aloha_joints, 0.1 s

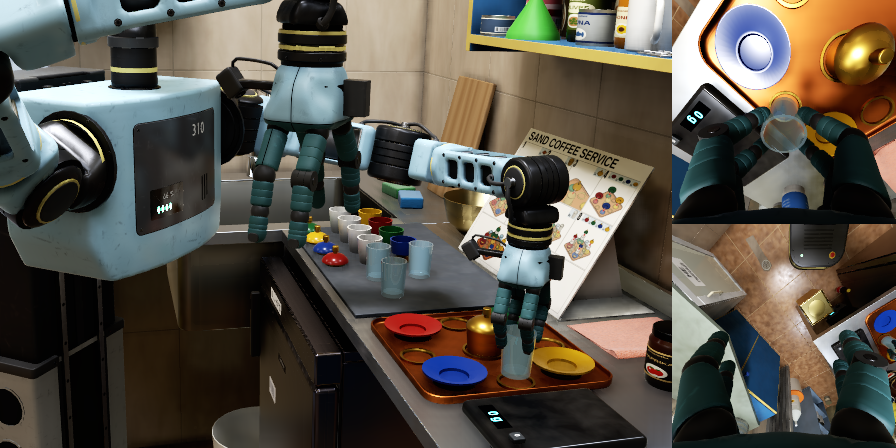R joints 149 52 -123 99 125 -102 -50, 423 -266 334, 0 0 -100, 0 100 0, 112, tips 19 -66 131, 19 66 131, -19 66 131, -19 -66 131. L joints 77 27 -75 72 -104 95 126, 567 154 77, 0 0 -100, 11 99 0, 27, tips 19 21 131, 19 -22 131, -19 -21 131, -19 21 131. Torso joints 735. Base. Camera 709 -939 526, -35 90 -27, 93 37 3
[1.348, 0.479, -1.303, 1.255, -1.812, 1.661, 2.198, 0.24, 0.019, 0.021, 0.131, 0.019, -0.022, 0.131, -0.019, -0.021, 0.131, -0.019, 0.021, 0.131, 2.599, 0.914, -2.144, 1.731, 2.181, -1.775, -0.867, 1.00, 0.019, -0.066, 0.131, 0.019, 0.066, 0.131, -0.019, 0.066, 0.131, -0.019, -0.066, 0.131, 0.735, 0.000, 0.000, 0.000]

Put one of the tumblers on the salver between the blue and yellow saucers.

[1.345, 0.484, -1.303, 1.257, -1.814, 1.654, 2.196, 0.11, 0.019, 0.014, 0.129, 0.019, -0.010, 0.127, -0.019, -0.009, 0.127, -0.019, 0.009, 0.127, 2.598, 0.913, -2.144, 1.730, 2.181, -1.774, -0.868, 1.00, 0.019, -0.066, 0.131, 0.019, 0.066, 0.131, -0.019, 0.066, 0.131, -0.019, -0.066, 0.131, 0.735, 0.000, 0.000, 0.000]
